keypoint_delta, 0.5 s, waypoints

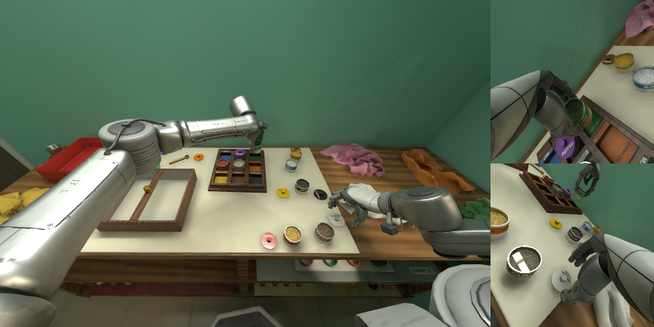R 332 506 304, -3 100 5, -43 -6 90, 59, tips 12 13 134, 25 89 136, 6 88 136, -11 43 71. L 49 444 636, 0 100 0, -41 0 -91, 47, tips 13 -18 134, 26 -81 136, 7 -82 135, -11 -47 60. Base. Camera 567, 0 67 74, 100 0 0

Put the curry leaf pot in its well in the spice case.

R500501500490499521509501479t501510500i500487500m500487500r500500500 L500530501507501512495500486t500483497i499509499m500509498r500501500 B500500500
